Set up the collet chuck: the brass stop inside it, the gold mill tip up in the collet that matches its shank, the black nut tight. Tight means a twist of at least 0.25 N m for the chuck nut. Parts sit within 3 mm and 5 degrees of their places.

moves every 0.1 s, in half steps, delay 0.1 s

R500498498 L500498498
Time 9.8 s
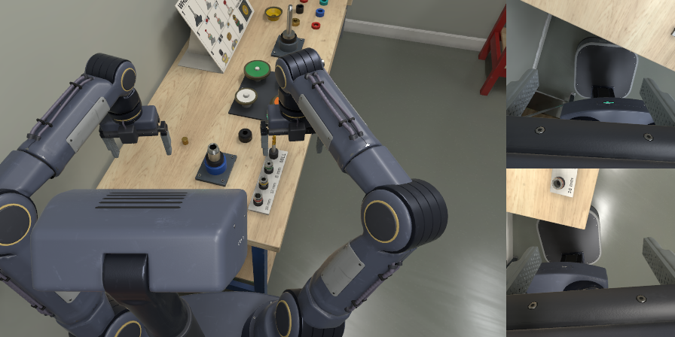C553 R516676394500600500600500505110e549623323 L431677394500600500600500506110e402621321

B500500497
B499500489
B498501477
B497501466
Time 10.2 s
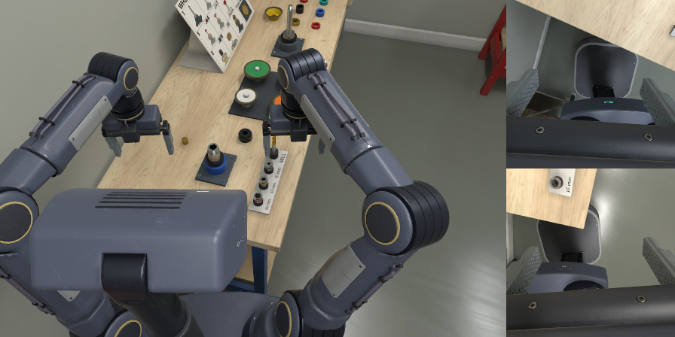C553 R518676393500600500600500503110e550623322 L433677395500600500600500504110e403621322

B496501455
B494501445
B494502436
B493502430
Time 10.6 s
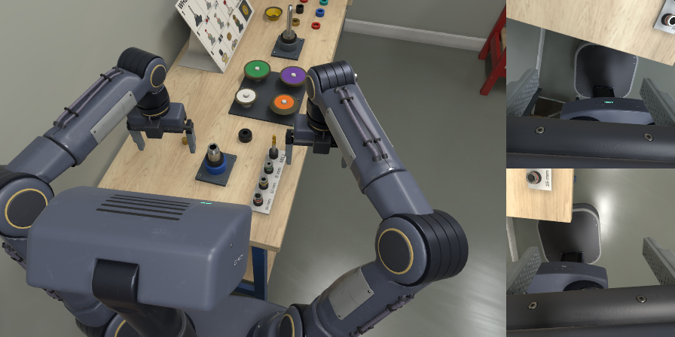C553 R531676384500600500599500490110e552623311 L447677398500600500599500490110e407621329

B493502423
L500500498 B492502418
B493503417
B492503415
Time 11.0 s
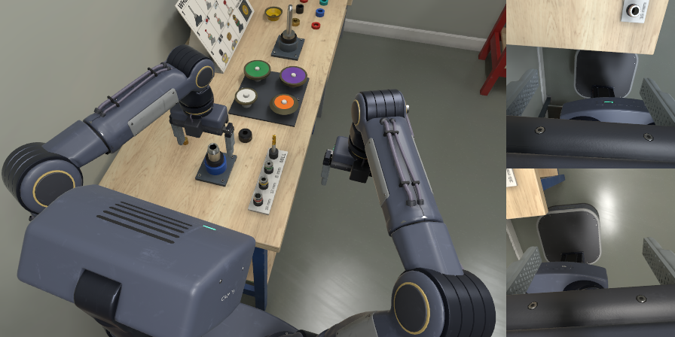C553 R549676366500600500595500468110e554623291 L470677398500600500595500468110e415621339

B492502419
B492502419
B493502424
B494502429
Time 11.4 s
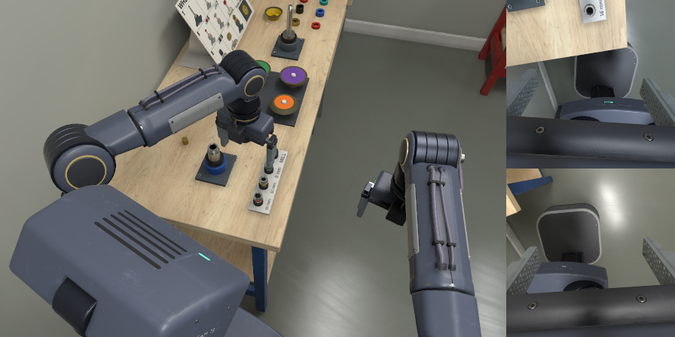C553 R564676343500600500585500447110e551623269 L494677392500600500585500447110e427621348

B495502440
B495502448
B496501457
B497500470
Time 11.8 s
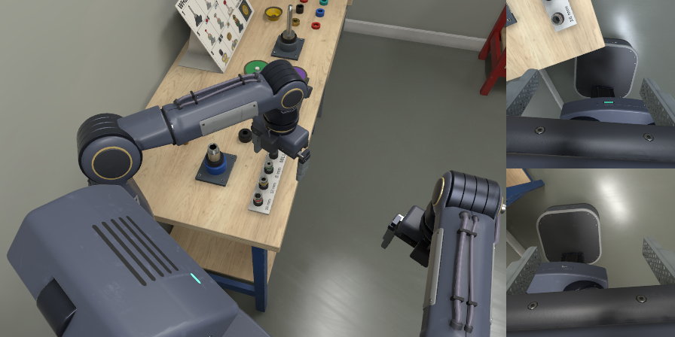C553 R570676325500600500575500433110e544623253 L510677386500600500575500434110e437621353

B498500481
hold
hold
hold
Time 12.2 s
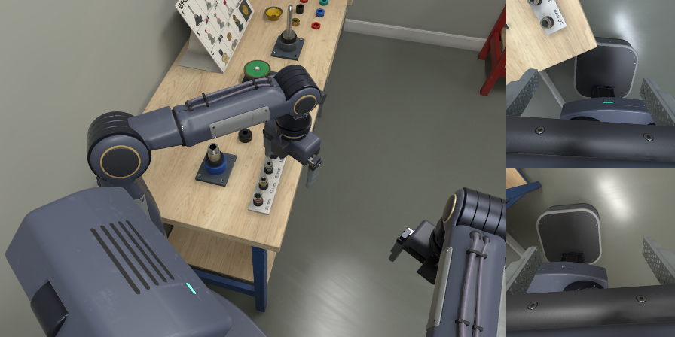C553 R572676320500600500571500430110e542623247 L514677383500600500572500430110e441621354

hold
hold
L484508512500500500460
L467518530500500500460
L450530549500500500460
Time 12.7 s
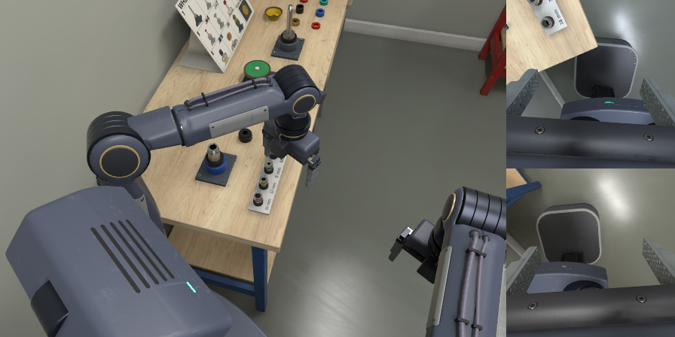C553 R572676320500600500572500430110e542623247 L513678384500600500572500430110e441621354

L439538561500500500460
L429544568500500500460
L427544571500500500471
L425544572
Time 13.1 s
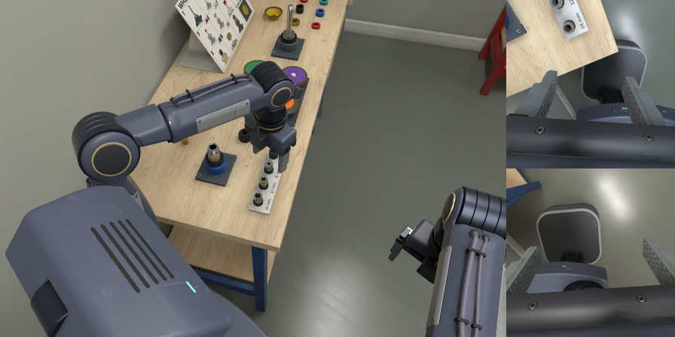C553 R572676320500600500572500430110e542623247 L502685396500600500572500430070e435622355

L427546574
L427548574
L424546574
L427544571
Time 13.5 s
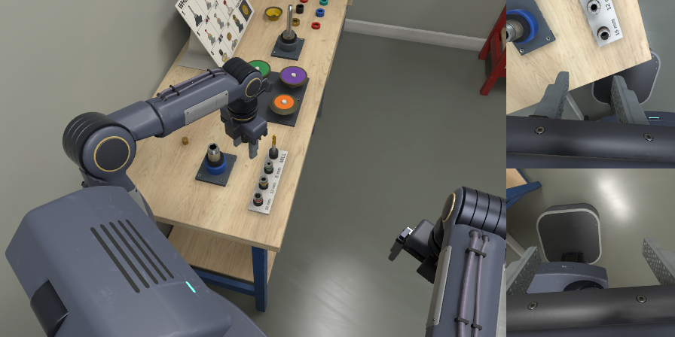C553 R572676320500600500572500430110e542623247 L487695411500600499572500430046e433622356

L425546572
L428544572
L427546574
L427546574
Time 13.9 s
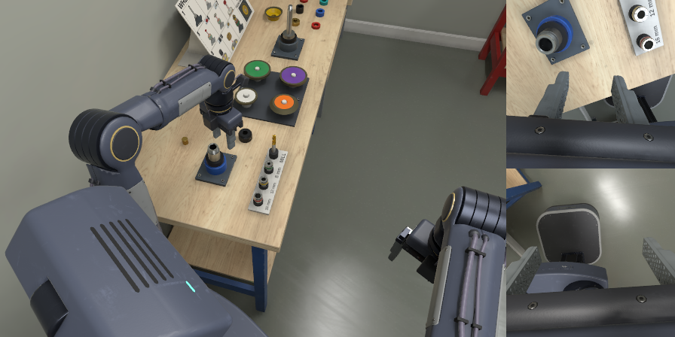C553 R572676320500600500572500430110e542623247 L472705426500600499572500430046e435624361

L427546571
L425546572
L425546573
L427544574
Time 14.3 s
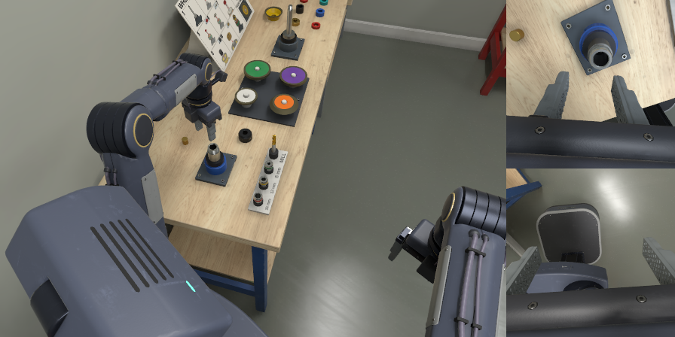C553 R572676320500600500572500430110e542623247 L457714442500600499572500430046e437629371

L425546572
L428550570
L436556564
L450566549
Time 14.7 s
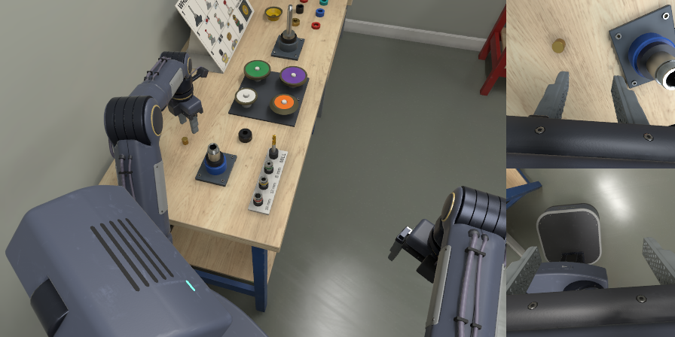C553 R572676320500600500572500430110e542623247 L442724457500600499572500430046e438638384

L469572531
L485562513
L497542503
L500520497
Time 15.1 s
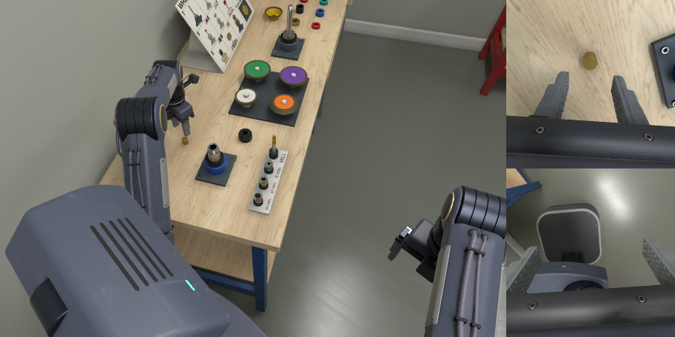C553 R571676320500600500572500430110e542623247 L435739465500600499572500430046e437648393

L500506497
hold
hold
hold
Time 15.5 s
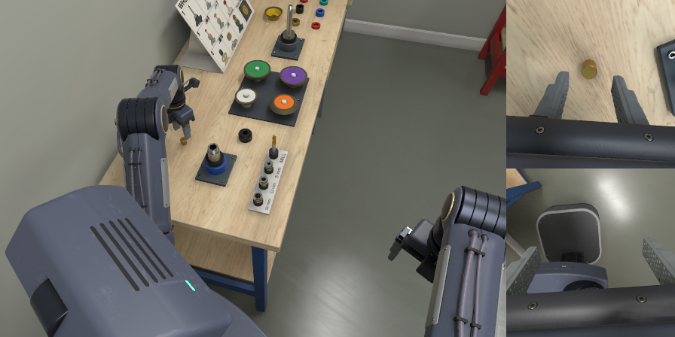C553 R571676320500600500572500430110e542623247 L434742465500600500572500430046e437649394

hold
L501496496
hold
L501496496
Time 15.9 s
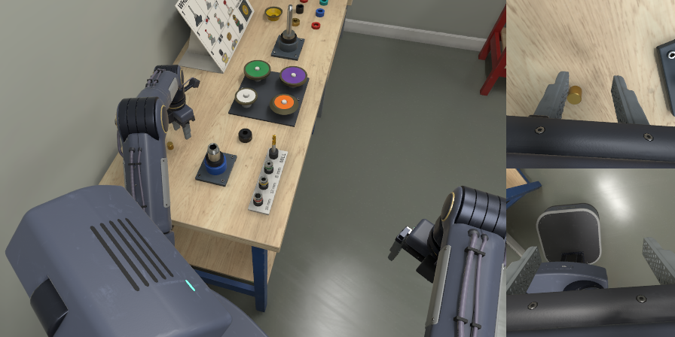C553 R571676320500600500572500430110e542623247 L435741465500600500572500430046e437649394

hold
hold
L486502492
L470508486
L454514479
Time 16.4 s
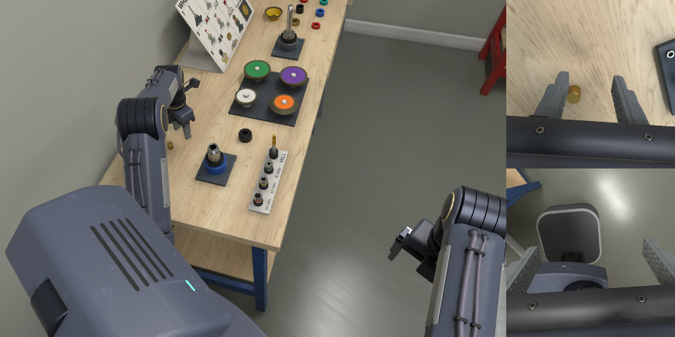C553 R572676320500600500572500430110e542623247 L434742464500600500572500430046e437649394

L451518477501500499500
L457524479
L470526486
L487526493
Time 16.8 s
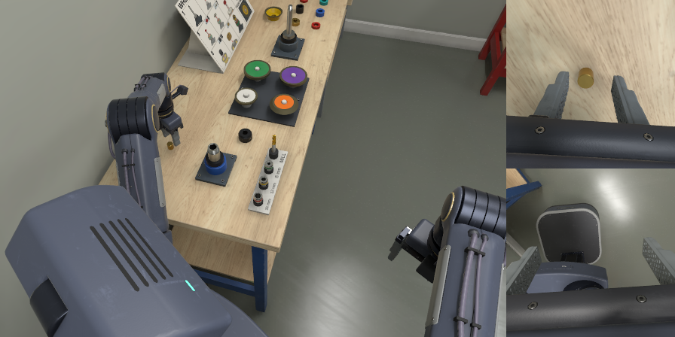C553 R571676320500600500572500430110e542623247 L425746461500600500572500430046e432648393

L496524496
L500516497
hold
hold
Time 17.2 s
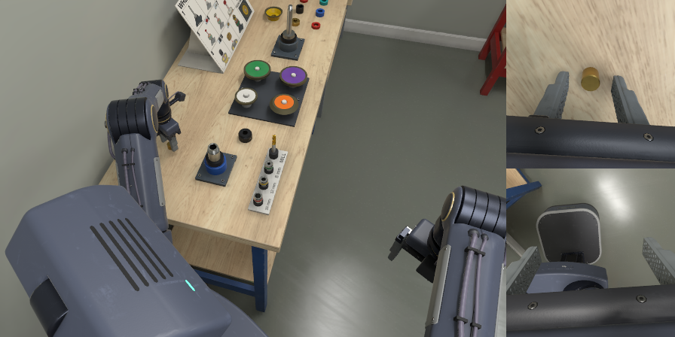C553 R572676320500600500572500430110e542623247 L423751460500600500572500430046e432650394

hold
L501498499500500500465
hold
L500498497
hold
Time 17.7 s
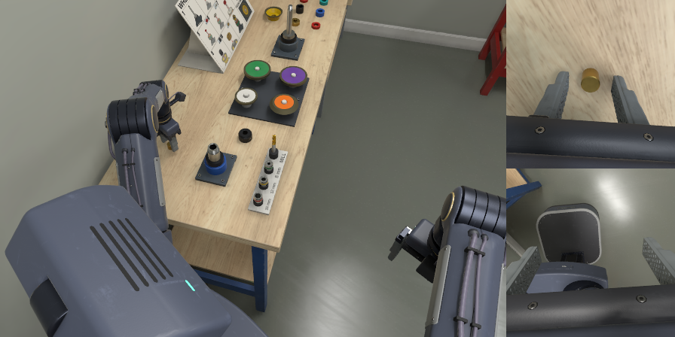C553 R571676320500600500572500430110e542623247 L423751460500600500572500430046e432650394

hold
hold
hold
hold
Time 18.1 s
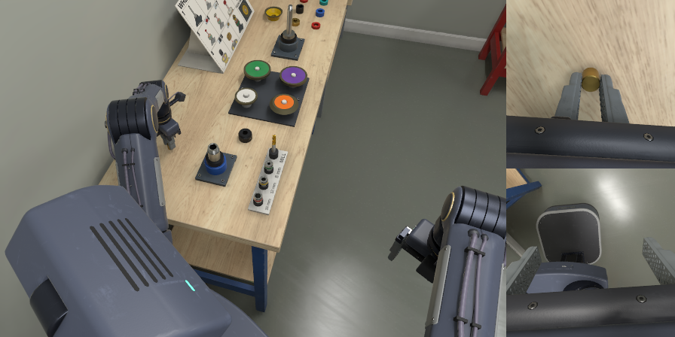C553 R571676320500600500572500430110e542623247 L423751460500600500572500430019e432650394

L501486499
L503466497
L514442491
L533428479
L554424468
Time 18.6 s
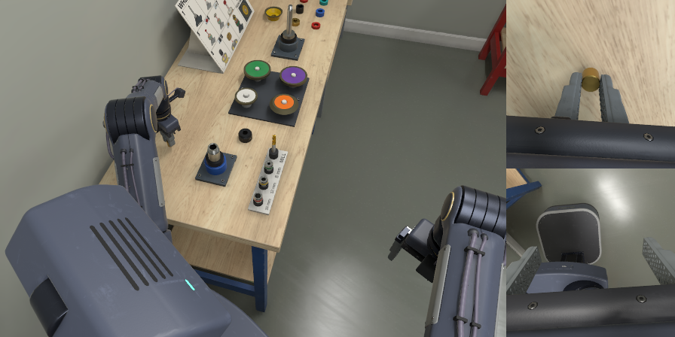C553 R571676320500600500572500430110e542623247 L424745459500600500572500430019e432647392

L572428457
L582434453
L584436450
L583438451
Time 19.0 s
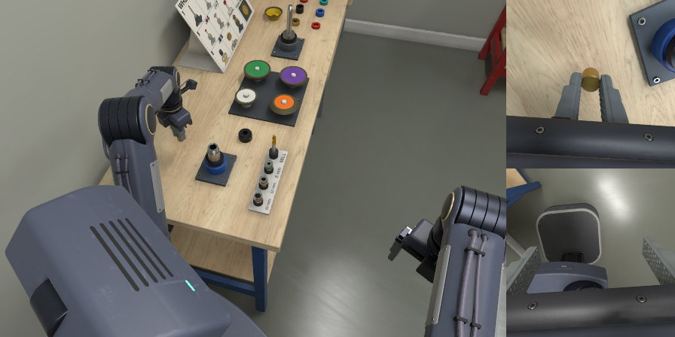C553 R572676320500600500572500430110e542623248 L437731452500600500572500430019e435637382

L582438453
L582444453
L577456454
L555482467
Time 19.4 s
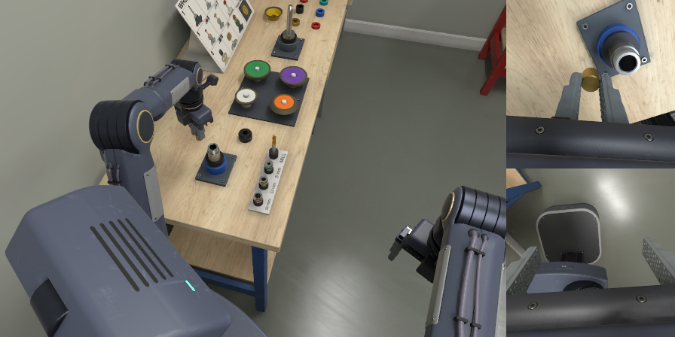C553 R572676320500600500572500430110e542623248 L454719442500600500572500430019e437630372

L532510480
L512522492
L503516497
hold
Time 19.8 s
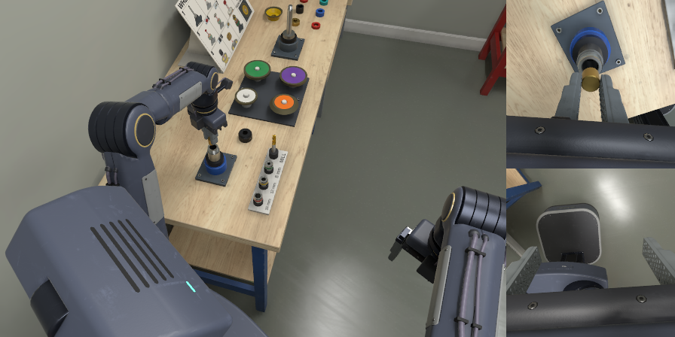C553 R572676320500600500572500430110e542623248 L463719438500600500572500430019e438629370

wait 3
L499498499
L497498500
hold
hold
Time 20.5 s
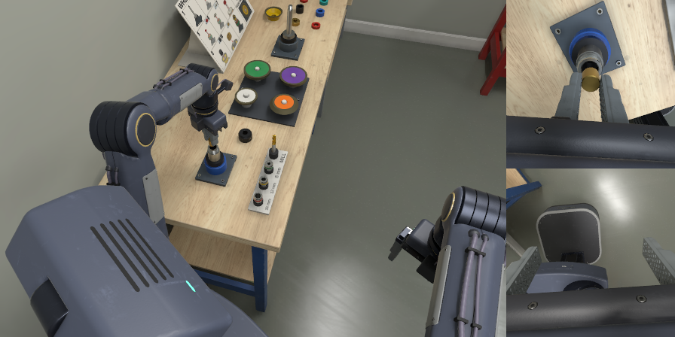C553 R572676320500600500572500430110e542623247 L462719438500600500572500430019e438629371

hold
L500500497
L500506497
L500510497
L500510500
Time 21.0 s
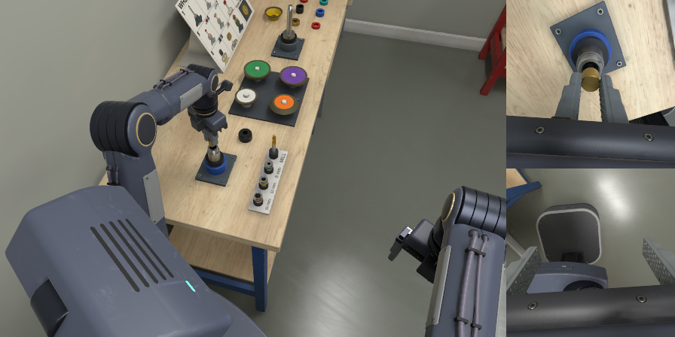C553 R572676320500600500572500430110e542623247 L462720438500600500572500430019e438629371

L500510500
L499510499
L500510497
L500510497
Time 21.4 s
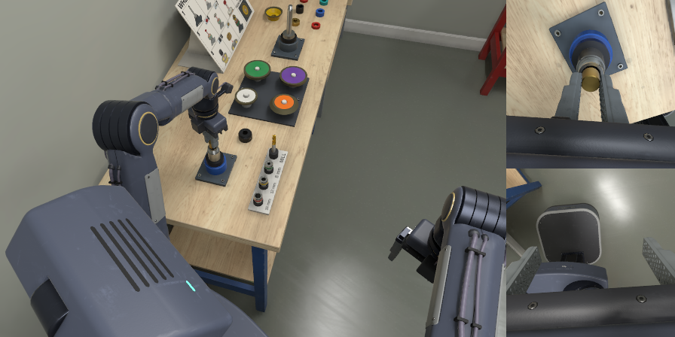C553 R572676320500600500572500430110e542623247 L462723438500600500572500430019e439629372

L500510497
L499508499
L499508499
L499510499
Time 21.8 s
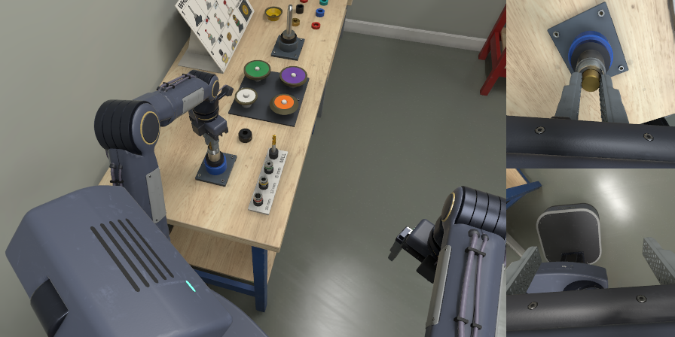C553 R572676320500600500572500430110e542623247 L462725438500600500572500430019e439630373

L499508499501500501513
hold
hold
hold
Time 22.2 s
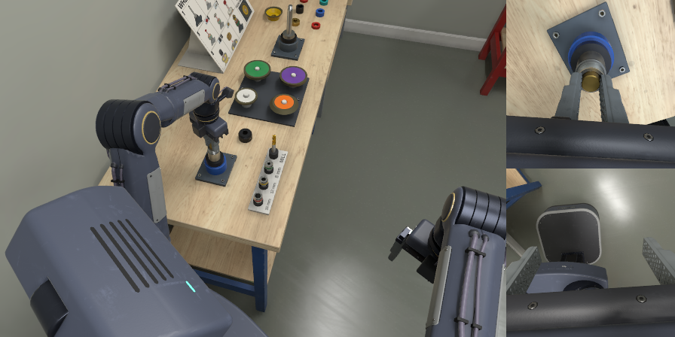C553 R572676320500600500572500430110e542623247 L462726438500600500572500430019e440630373

hold
L501500496
hold
hold
L505480494499500499512
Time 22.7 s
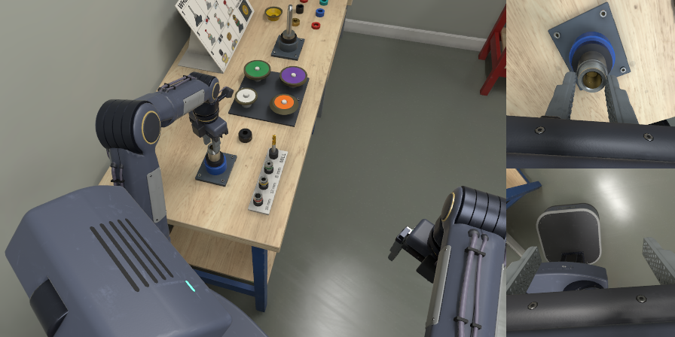C553 R572676320500600500572500430110e542623248 L462726439500600501572501430031e439630373

L515462489
L542464478
L569486463
L593510452
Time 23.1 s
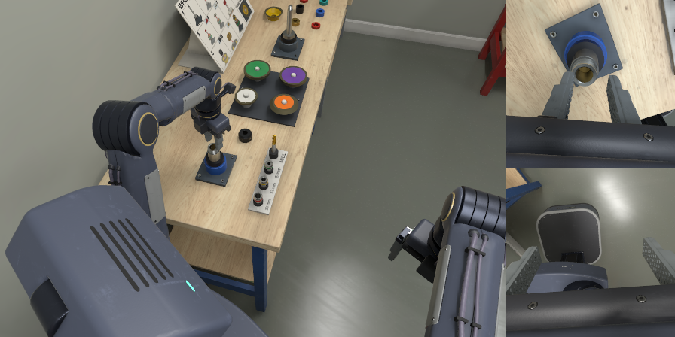C553 R571676320500600500572500430110e542623247 L466721437500600500572500430043e439629371

L600522450
L601528449e550502499
L594530451
L584538455
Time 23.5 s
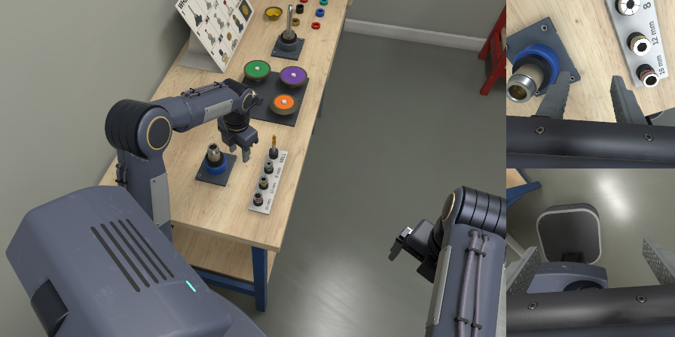C553 R572676320500600500572500430110e542623248 L483724429500600500572500430043e446629370

L568546465
L539546479
L517540491
L503522497
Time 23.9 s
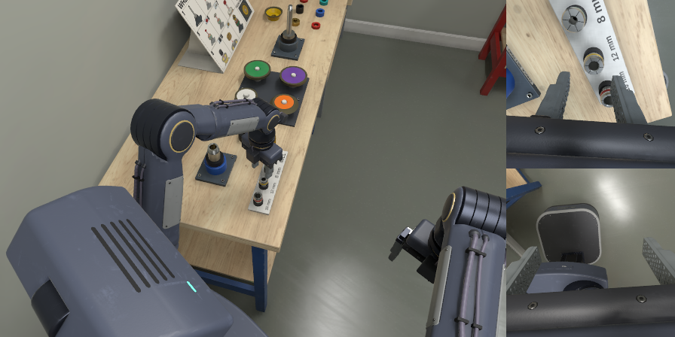C553 R572676320500600500572500430110e542623247 L500734420500600500572500430043e456631372

hold
hold
hold
L497516500
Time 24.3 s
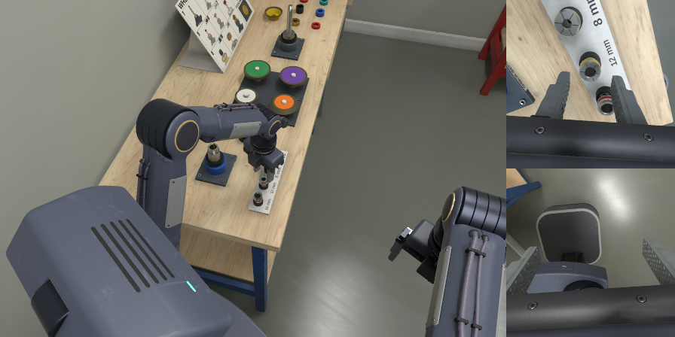C553 R572676320500600500572500430110e542623247 L500737420500600500572500430043e457632373

L497532500
L499540499
L499534499
L499522499
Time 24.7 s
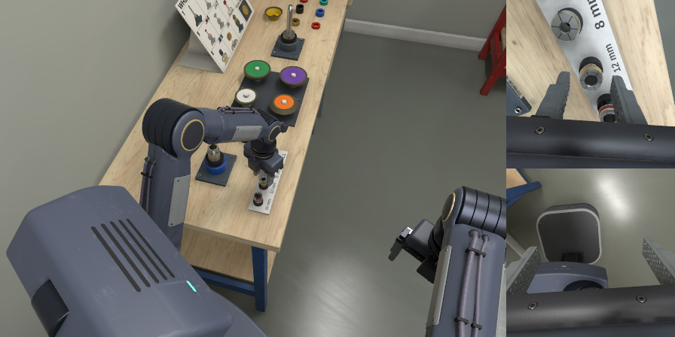C553 R572676320500600500572500430110e542623247 L500743420500600500572500430043e459634375

hold
hold
hold
L500498497501500501474
hold
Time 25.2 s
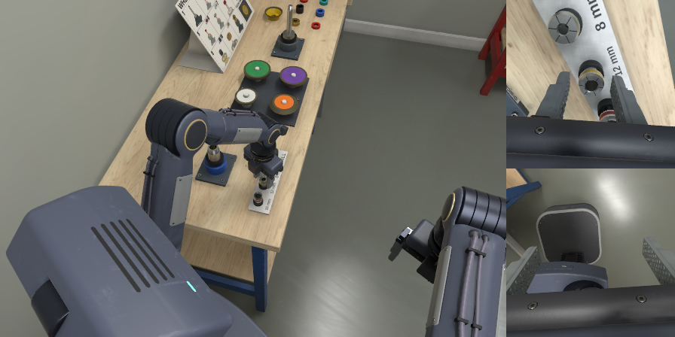C553 R572676320500600500572500430110e542623247 L500745420500600500572500430043e460635376

hold
hold
hold
hold
L499488499
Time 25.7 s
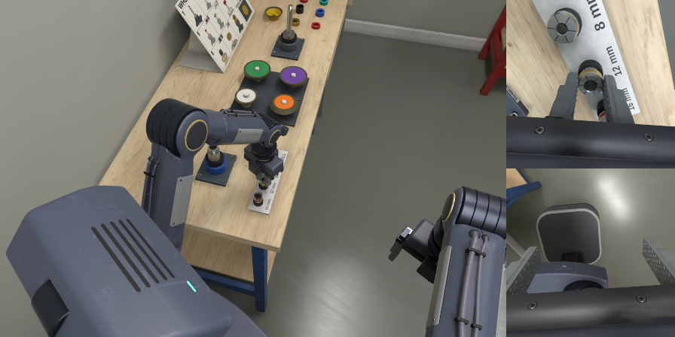C553 R572676320500600500572500430110e542623247 L500745420500600500572500430026e460635376

L499470499
L493444502
L486426503
L468416514
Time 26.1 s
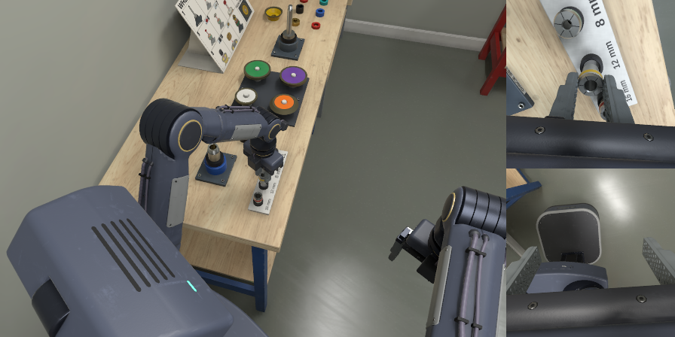C553 R572676320500600500572500430110e542623247 L499738420500600500572501430026e458633374

L446422524
L425432537
L410444542
L407454545
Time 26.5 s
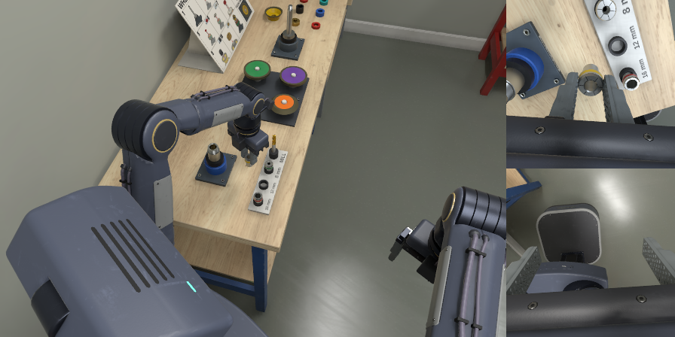C553 R572676320500600500572500430110e542623247 L488723426500600500572500430026e448628369

L408458543
L408462543
L418476536
L439496528
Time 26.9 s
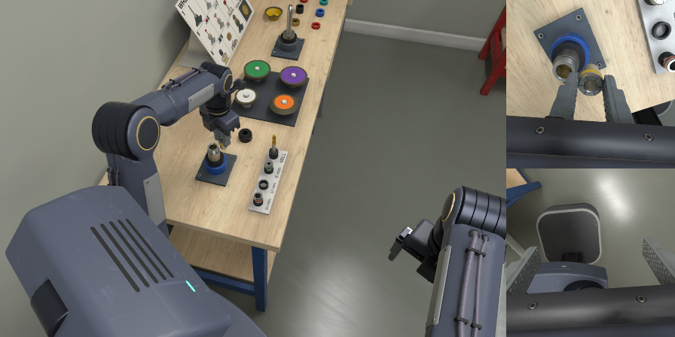C553 R572676320500600500572500430110e542623247 L469715435500600500572500430026e440627368

L467518516
L487524505
L496514499
hold
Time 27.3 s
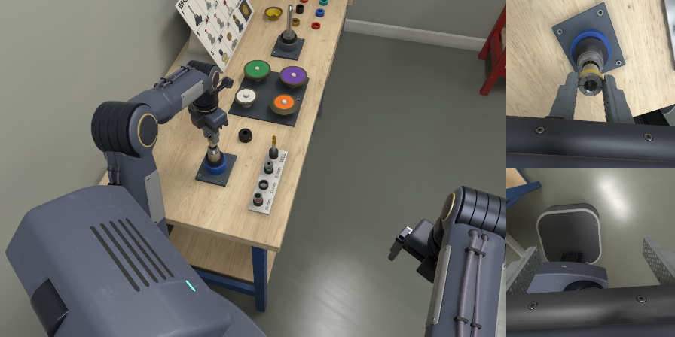C553 R572676320500600500572500430110e542623247 L463718439500600500572500430026e439628370

hold
L500498497
L500500497
L500506497
L500508497
